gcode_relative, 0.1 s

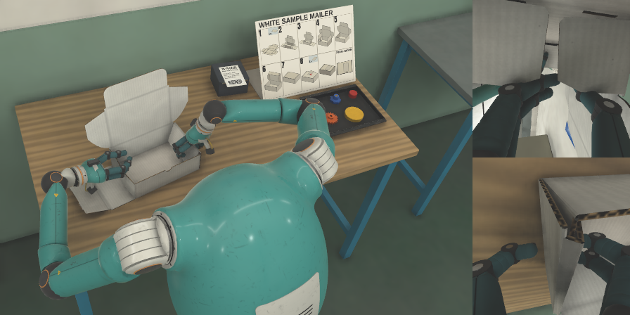R 482 -127 825, 29 22 -93, -9 98 20, 34, tips 0 -25 129, 12 27 130, -12 25 131. L 489 85 884, 8 -98 -21, 99 9 -6, 21, tips 0 38 152, 12 4 140, -12 -4 145. Base. Camera -516 472 2123, 52 -42 -75, -54 -83 10

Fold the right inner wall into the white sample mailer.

T1 G91 G1 X-0.4 Y0.0 Z-3.2 A-1.8 B0.5 C-0.4 S30.7
T1 M100 (middle) 0.0 0.9 -0.5
T2 G91 G1 X0.0 Y0.0 Z0.0 A0.0 B0.0 C0.0 S25.4
